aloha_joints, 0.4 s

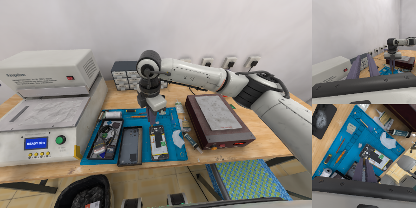R joints 82 14 -78 96 -96 101 143, 423 -11 95, 0 1 -100, -89 -45 0, 9. L joints 57 129 -71 126 30 47 -114, 377 344 354, 73 -68 1, -68 -73 0, 24. Torso joints 261. Base. Head -5 46. Camera 151 -7 481, 69 -6 -72, -9 -100 0
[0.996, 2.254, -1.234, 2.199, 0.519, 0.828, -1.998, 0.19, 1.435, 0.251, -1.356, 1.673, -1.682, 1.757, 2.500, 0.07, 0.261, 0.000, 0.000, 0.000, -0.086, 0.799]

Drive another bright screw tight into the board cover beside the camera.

[0.996, 2.254, -1.234, 2.199, 0.519, 0.828, -1.998, 0.19, 1.461, 0.253, -1.386, 1.672, -1.660, 1.735, 1.599, 0.00, 0.261, 0.000, 0.000, 0.000, -0.086, 0.798]
